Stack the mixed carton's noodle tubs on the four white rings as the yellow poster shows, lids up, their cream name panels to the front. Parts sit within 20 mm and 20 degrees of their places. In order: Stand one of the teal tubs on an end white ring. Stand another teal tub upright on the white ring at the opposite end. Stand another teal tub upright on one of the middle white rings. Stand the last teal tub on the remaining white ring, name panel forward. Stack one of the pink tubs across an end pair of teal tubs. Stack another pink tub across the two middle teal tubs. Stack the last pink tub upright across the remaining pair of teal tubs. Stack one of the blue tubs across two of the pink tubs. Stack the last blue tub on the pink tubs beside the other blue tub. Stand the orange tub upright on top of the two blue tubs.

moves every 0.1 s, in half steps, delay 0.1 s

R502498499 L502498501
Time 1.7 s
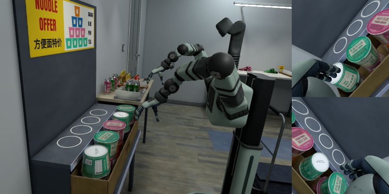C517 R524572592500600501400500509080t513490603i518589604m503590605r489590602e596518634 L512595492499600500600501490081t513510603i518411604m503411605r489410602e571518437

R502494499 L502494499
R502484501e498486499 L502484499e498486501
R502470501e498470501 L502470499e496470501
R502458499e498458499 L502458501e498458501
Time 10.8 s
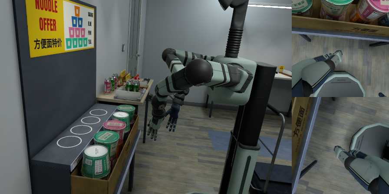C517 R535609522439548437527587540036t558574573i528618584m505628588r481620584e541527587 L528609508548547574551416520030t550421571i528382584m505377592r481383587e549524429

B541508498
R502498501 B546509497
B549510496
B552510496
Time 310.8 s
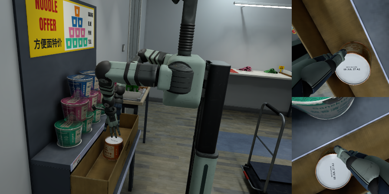C517 R463632559504552415489585552036t558574573i528618584m505628587r481620584e503533612 L460632548487551585465418545036t557426573i528382584m505373588r481380584e467538468

R502508499 L503508497
hold
hold
hold
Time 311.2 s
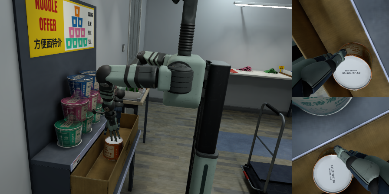C517 R463636559503552415490585552036t558574573i528618584m505628587r481620584e502535612 L460636548487551585466417545036t557426573i528382584m505373588r481380584e467541469

hold
R499498498 L499498498
R499496496
R499498496
L501498498501500498500
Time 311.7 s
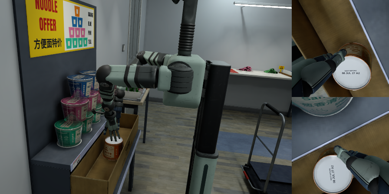C517 R463636559503552415490585552036t558574573i528618584m505628587r481620584e502535611 L460635548487551585466417545036t557426573i528382584m505373588r481380584e467541469

hold
R502498499
hold
hold
hold
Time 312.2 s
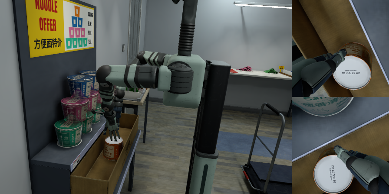C517 R463636559503552415490585552036t558574573i528618584m505628587r481620584e502535611 L459635548488551585465418545036t557426573i528382584m505373588r481380584e467541469

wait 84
R502510499 L502512499
R504526499502500501500 L504526499
R504538499 L505538497
R501542498 L501544496
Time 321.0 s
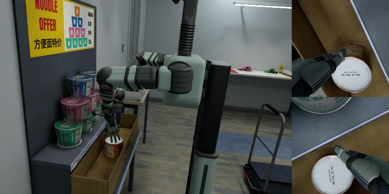C517 R463640559503553415490585552036t558574573i528618584m505628587r481620584e501537611 L460639548488551585465418545036t557426573i528382584m505373588r481380584e467543470

R501546496 L501546496
R501544496 L502544499
R502540499500498500500 L503540497
R503536497499496502500 L501536496
